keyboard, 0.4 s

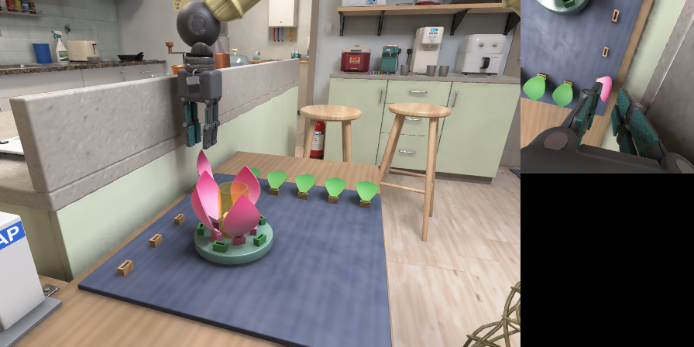R -131 191 705, -4 100 1, -95 -4 30, 27. Base. Camera 331, 0 37 93, 100 -1 0

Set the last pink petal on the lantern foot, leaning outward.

> d1 f15 w1
